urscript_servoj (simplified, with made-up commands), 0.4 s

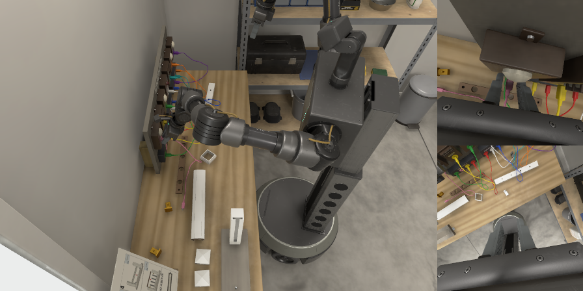R joints 165 18 -114 106 -74 56 -8, 394 -150 1349, 21 0 -98, 0 -100 0, 26. L joints 108 15 -122 84 -62 -9 -5, 689 191 987, 47 13 -87, 27 -96 0, 26. Torso joints 734. Base. Camera 226 937 2101, 16 -56 -81, -96 -28 0
right: servoj([2.8737, 0.3223, -1.9858, 1.8425, -1.2861, 0.9796, -0.1316])
right: rq_move(195)
left: servoj([1.8905, 0.2555, -2.1214, 1.4609, -1.0906, -0.1534, -0.0944])
left: rq_move(195)
set_torso([0.734])
set_base([0.000, 0.000, 0.0000])

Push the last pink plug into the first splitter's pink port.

right: servoj([2.8748, 0.3229, -1.9850, 1.8436, -1.2863, 0.9800, -0.1307])
left: servoj([1.9489, 0.2658, -2.0842, 1.5859, -1.1973, -0.1604, 0.0730])
